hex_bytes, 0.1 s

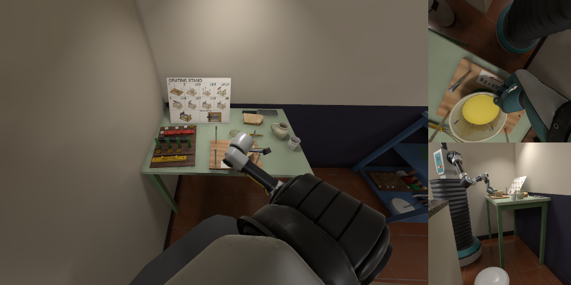R 130 615 431, 12 64 76, -13 77 -62, 0, tips 15 38 124, 20 53 126, 5 51 123, -13 46 121, -28 49 110. Base. Head -36 49. Camera 1548, 0 75 66, 100 0 0

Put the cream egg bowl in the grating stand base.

80180280580D7FB803FFF7F37E48017FD81B7F47FF8257FF8028298017FF81A800800800800800800
